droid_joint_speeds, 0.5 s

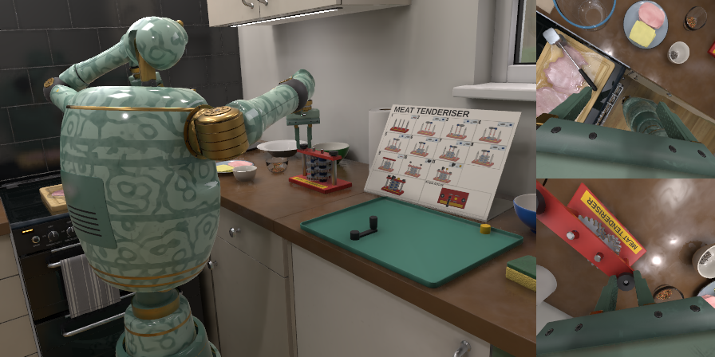R joints 108 -1 -104 35 -109 110 -40, 629 -67 128, 0 0 -100, -63 78 0, 27. L joints 166 77 -116 131 159 -127 99, 336 330 284, 29 0 -96, 0 -100 0, 110. Torso joints 319. Base. Camera -626 -937 446, 74 61 -27, 62 -78 -6

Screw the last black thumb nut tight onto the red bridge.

[-0.02, -0.01, 0.07, 0.00, -0.10, 0.03, 1.95, 0.84, 0.00, 0.00, 0.00, 0.00, 0.00, 0.00, 0.00, 0.00, 0.000, 0.000, 0.000, 0.000]
